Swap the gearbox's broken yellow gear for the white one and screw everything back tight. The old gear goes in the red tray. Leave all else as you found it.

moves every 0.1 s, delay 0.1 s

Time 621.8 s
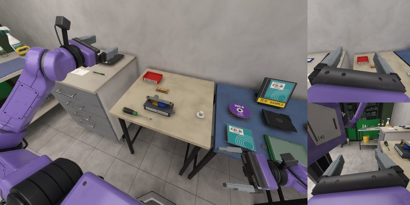C546 R556606280401507514513489599094e627551208 L452542373540507592587528460094e379593284 E524546

hold
R500499501
R499495507502502500500
R498487518504505500500e498494504
R496477531507509499500e495488507
R494466545509513499500e492481511
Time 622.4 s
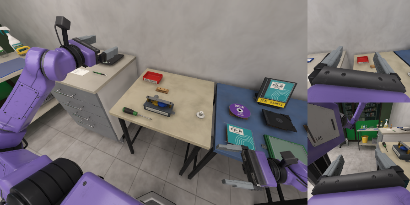C546 R555604284402507517516487598094e627551208 L452542373540507592587528460094e379593284 E524546

R491455556512517498500e489477513
R487444566514520497500e486472515
R483435571514522496500e483469516
R477430573513525496500e479466518
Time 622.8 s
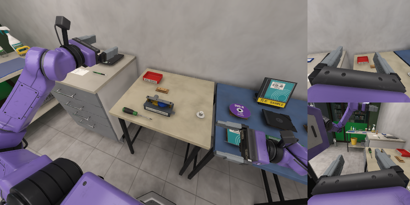C546 R552589302406506535532473591094e624544212 L452542373540507592587528460094e379593284 E524546

R473431571511526494500e475465517
R470439565506527493500e473466517
R470453556500526491500
R471468545493525490500
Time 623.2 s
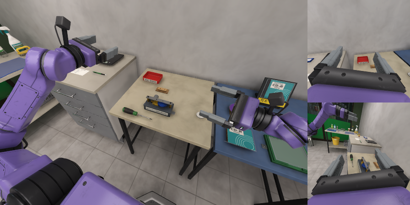C546 R543566327422508563556461573094e614530220 L452542373540507592587528460094e379593284 E524546

R472483533487524488500e475476512
R470495520483521487500e475479511
R467506505479517485500e476481511
R465515491475513484500e475482510
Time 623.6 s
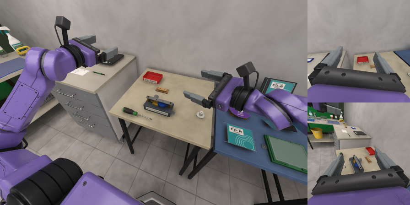C546 R533563336442529576567463565094e606523224 L452542373540507592587528460094e379593284 E524546

R465521478472510484500e475482510
R466526466470507484500e476485509
R468528456469504485500e478487509
R470528448469501485500
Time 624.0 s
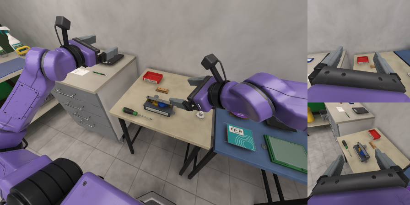C546 R523569329456557569568471567094e599518227 L452542373540507592587528460094e379593284 E524546

R473526443470499486500
R475522440471497487500
R478517441473496489500e485494506
R481513444476495490500
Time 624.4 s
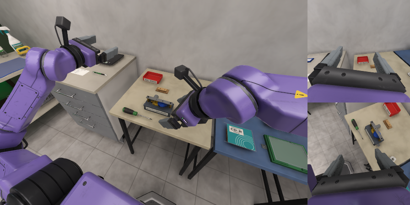C546 R514577311466582546564484575094e593515229 L452542373540507592587528460094e379593284 E524546

R485509451479495492500
R489506459483495494500
R492504469487496495500
R496502480491498497500
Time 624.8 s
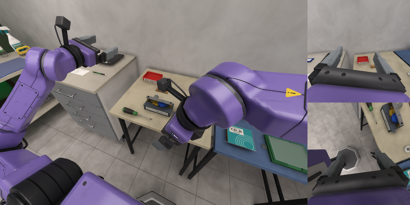C546 R509580295472593524559496581094e590514230 L452542373540507592587528460094e380593284 E524546

R498501489
hold
hold
hold
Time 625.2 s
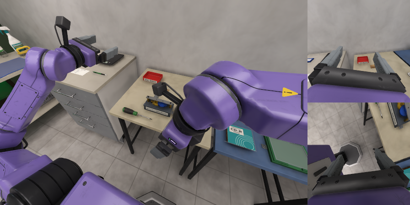C546 R508580291474595518558500582094e589514231 L452542373540507592587528460094e379593284 E524546

hold
B501500504
B503500512
B505500523
L499500500 B507500533
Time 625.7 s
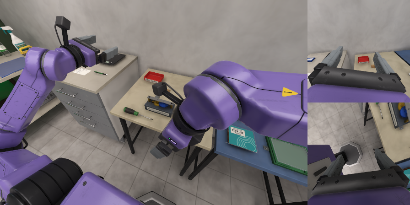C546 R508580291474595518558500582094e589514231 L452542373540507592587528460094e380593285 E524546

R499500501 B510500541
L498500500 B512500549
B513501556
B514501563
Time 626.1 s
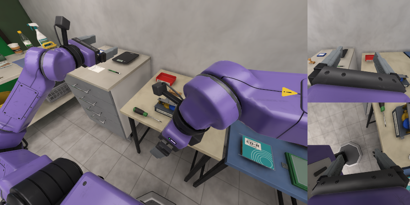C546 R508580291474595518558500582094e588514229 L452542373540507592587528460094e380593286 E524546

R499500500500499500500 B516501569
L499500499 B518501574
B519501579
B519501582
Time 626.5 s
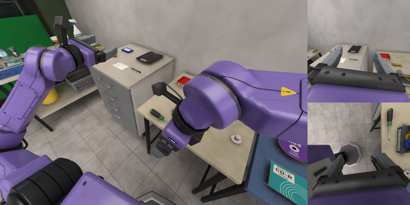C546 R508580291474595518557500582094e589514232 L452542373540507592587528460094e379593284 E524546

L499500500 B520502584
B520502586
B520502586
B520502584
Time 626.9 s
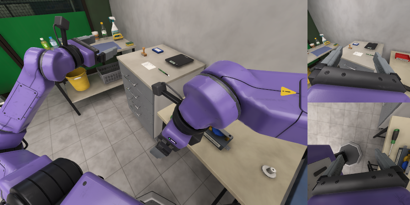C546 R508580291474595518557500582094e589514228 L451542372540507592587528460094e381593286 E524546

B520502583
B519502580
B518502576
B517501570
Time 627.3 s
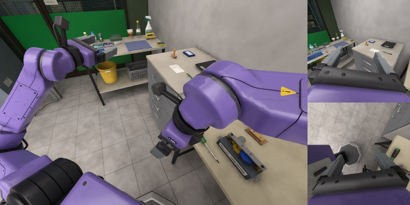C546 R508580291474595518557500582094e588514228 L451542372540507592587528460094e381593286 E524546

B515501565
B514501559
L501499499 B512501553
B510501544
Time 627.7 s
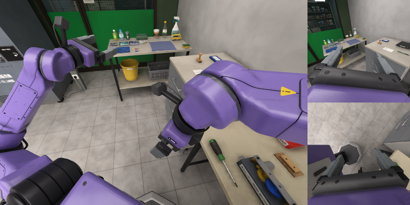C546 R508580291474595518557500582094e589514229 L451542373540507592587528460094e380593285 E524546

L501500500 B508501536
B507501527
R501500499 L502500500 B504501517
R502500500500501500500 B502501508
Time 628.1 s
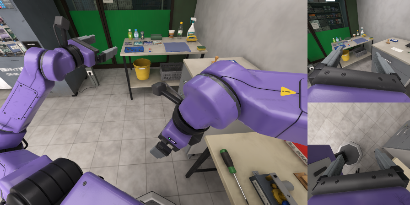C546 R508580291474595518557500582094e589514232 L452542373540507592587528460094e379593283 E524546

R501500499 L502499500 B501500498
L501499499 B504500488
B507500476
B511500464
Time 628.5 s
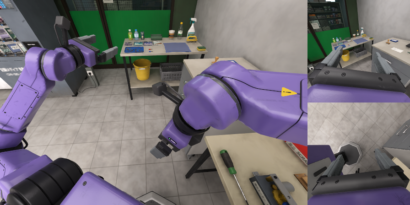C546 R508580291474595518558500582094e589514232 L452542373540507592587528460094e379593283 E524546

R502500502 L503501502 B513500453
R502500501 L503500501 B516500444
B518499436
L502499500 B521499428
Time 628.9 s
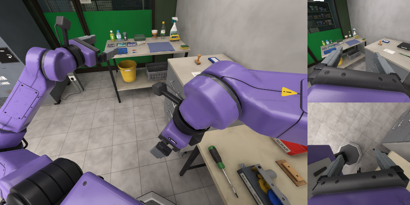C546 R508580291474595518558500582094e588514233 L452542373540507592587528460094e378593281 E524546

R502500500 L502500501 B523499422
B524498418
B525498413
B525498412
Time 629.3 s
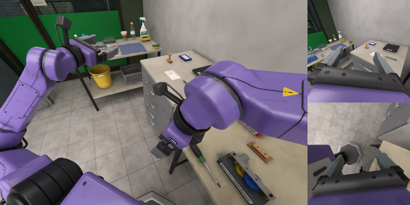C546 R509580291474595518558500582094e588514233 L453542373540507591587528460094e377592279 E524546

B525498413
B525498414
B524498418
B523498423
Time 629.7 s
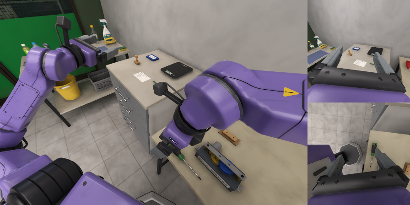C546 R509580291474595518558500582094e588514233 L453542373540507592587528460094e377592280 E524546

B521498429
B518498437
B515499447
R499500499 B513499457
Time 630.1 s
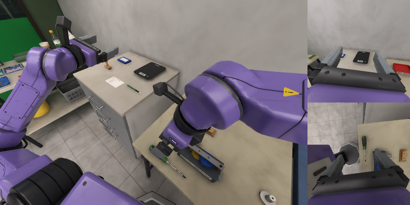C546 R509580291474595518558500582094e588514232 L453542373540507592587528460094e378592281 E524546

L498499498 B510499468
B507499478
L498500499 B504499490
R498499499
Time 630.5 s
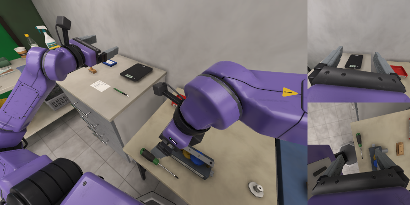C546 R508581291474595518558500582094e588514231 L452542373540507592587528460094e379592283 E524546

hold
hold
hold
L500500500
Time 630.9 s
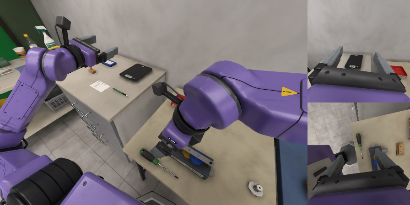C546 R508580291474595518558500582094e589514232 L452542373540507592587528460094e380593284 E524546

hold
hold
hold
hold
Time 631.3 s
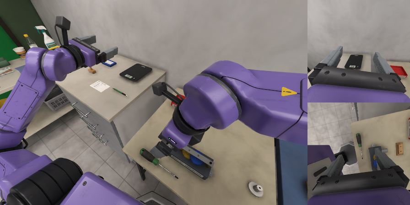C546 R508580291474595518558500582094e589514232 L452542373540507592587528460094e379593284 E524546

hold
B500500500 E496501
E476505
E445511
E414517
E395521
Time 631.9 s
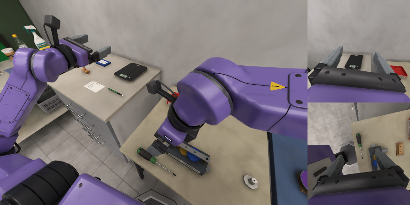C547 R503580292473595516551500586094e588513239 L441542369532507594590528467094e376593274 E520546

E397520
E420516
hold
hold
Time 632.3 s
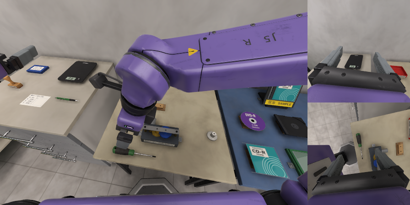C551 R479579289469595504512500599094e578512274 L391540334492507599596528506094e368591222 E496551

hold
hold
hold
hold
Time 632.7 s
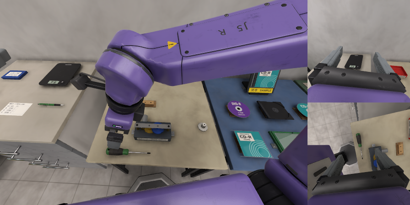C552 R475578287469595501505500600094e574512280 L383540326484507599595528513094e370591212 E492552

hold
R500517500500500500460e498506512 L510512504497503500466e499495497
R499534500500500500460e495510518 L522524509493505499500e499491497
R498554500500500500475e488511521 L535538514489509499500
R498564500e482509519 L543545516486511499500
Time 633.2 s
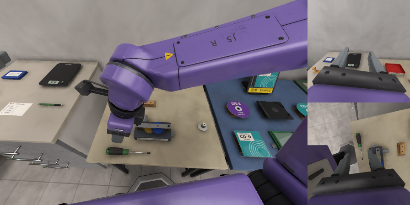C552 R474584287469595501505500600052e574513283 L387544328488511599596528509060e369590212 E492552

R498571499500499500500e475507516 L548549516485513498500
R498573499e469507515 L551549514486514498500
R498574499e463507513 L554549512486515498500
R499572499e458507511 L556548511487516497500
